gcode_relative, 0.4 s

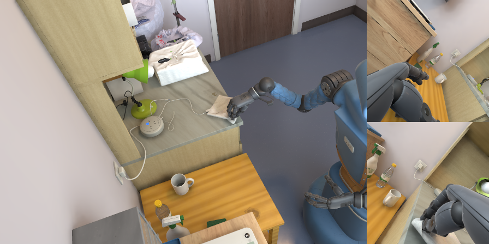R 539 -430 784, 45 -1 -89, 89 -1 45, 0, tips 15 41 124, 24 52 125, 6 52 125, -13 48 121. L 355 20 705, 32 -94 -13, -94 -33 12, 96, tips 17 13 122, 29 -106 124, 6 -107 125, -18 -107 121. Camera 857 520 1914, -5 -67 -74, -94 28 -19

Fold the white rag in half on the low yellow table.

T1 G91 G1 X3.7 Y27.3 Z2.6 A0.0 B0.6 C4.8 S0.0
